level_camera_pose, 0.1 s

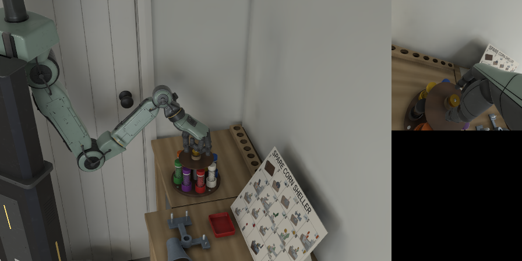R 16 1260 1601, 1 100 1, 96 -1 -29, 42, tips 18 18 151, 23 100 154, 6 59 125, -14 50 72. Base. Camera 1415, 1 59 81, 100 -1 0
R504815650501600501596499471042t500500500i500500500m500500500r500500500 B500500500

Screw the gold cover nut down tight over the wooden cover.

R504815650501600500596500471111t502473497i506522496m502563526r500499507
